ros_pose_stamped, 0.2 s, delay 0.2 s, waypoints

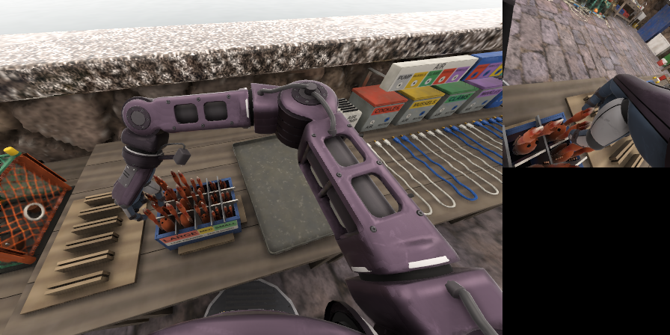R 300 213 177, -3 -4 -100, -77 64 0, 18, tips 13 18 105, 13 59 105, 6 37 55, -8 35 49, -18 34 44. Base. Head -1 50. Camera 128 -3 521, 64 -2 -77, -3 -100 0
pose: {position: {x: 0.3004, y: 0.2134, z: 0.1775}, orientation: {x: 0.425, y: -0.905, z: 0.010, w: 0.020}}
gripper: {position: 0.0175}
thumb: {thumb_x: 0.0131, thumb_y: 0.0182, thumb_z: 0.1046}
index: {index_x: 0.0127, index_y: 0.0594, index_z: 0.1054}
middle: {middle_x: 0.0057, middle_y: 0.0373, middle_z: 0.0545}
ring: {ring_x: -0.0079, ring_y: 0.0348, ring_z: 0.0487}
little: {little_x: -0.0178, little_y: 0.0338, little_z: 0.0442}
base: {forward: 0.0000, left: 0.0000, turn_left: 0.000}
head: {pan: -0.026, tilt: 0.872}

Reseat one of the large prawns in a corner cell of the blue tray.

pose: {position: {x: 0.3010, y: 0.2137, z: 0.1764}, orientation: {x: 0.425, y: -0.905, z: 0.011, w: 0.021}}
gripper: {position: 0.0233}
thumb: {thumb_x: 0.0130, thumb_y: 0.0137, thumb_z: 0.1047}
index: {index_x: 0.0126, index_y: 0.0641, index_z: 0.1056}
middle: {middle_x: 0.0057, middle_y: 0.0374, middle_z: 0.0545}
ring: {ring_x: -0.0080, ring_y: 0.0350, ring_z: 0.0486}
little: {little_x: -0.0175, little_y: 0.0338, little_z: 0.0441}
base: {forward: 0.0001, left: -0.0002, turn_left: 0.000}
head: {pan: -0.035, tilt: 0.871}
